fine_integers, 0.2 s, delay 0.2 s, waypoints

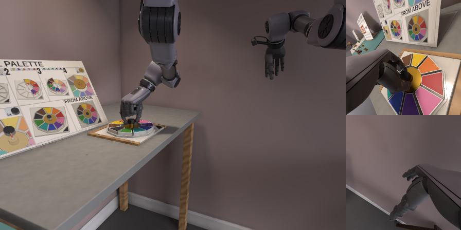R 505 -191 241, 0 -17 -99, 98 -22 4, 96, tips 15 -12 123, 26 105 124, 5 106 125, -16 106 122, -40 102 103. L 302 377 48, 0 0 -100, 64 -76 0, 16, tips 15 -24 124, 22 -67 126, 5 -43 74, -11 -40 66, -27 -38 59. Base. Camera -475 128 286, 96 10 -25, 12 -99 5
50499,-19100,24105,23500,18761,-1572,9600,1502,-1206,12306,2592,10542,12444,500,10633,12532,-1610,10618,12174,-3972,10202,10319,30245,37666,4841,-29502,-10766,17,1595,1506,-2422,12404,2224,-6700,12580,500,-4332,7402,-1129,-3982,6558,-2709,-3782,5931,0,0,0

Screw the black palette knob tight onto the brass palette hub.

50486,-19078,24095,23500,18761,-1573,9600,1499,-1201,12307,2592,10539,12445,500,10631,12533,-1610,10615,12175,-3972,10200,10320,30245,37666,4841,-30893,-5660,9,0,1594,-3371,12283,2109,-5456,12329,500,-4343,7274,-1157,-3982,6453,-2658,-3754,5849,30,28,-3
